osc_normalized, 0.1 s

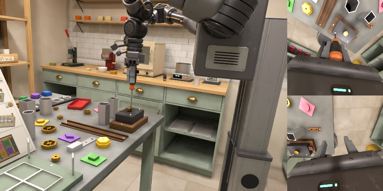R 470 -330 182, 0 0 -100, 0 -100 0, 56. L 376 -16 229, 0 0 -100, 13 -99 0, 29. Base. Camera 161 867 388, 18 -95 -24, -98 -20 7

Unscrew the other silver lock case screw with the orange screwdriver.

[0.000, 0.000, 0.000, 0.000, 0.000, 0.000, -0.01, 0.000, 0.000, 0.000, 0.002, 0.000, -0.332, 1.00, 0.000, 0.000, 0.000]
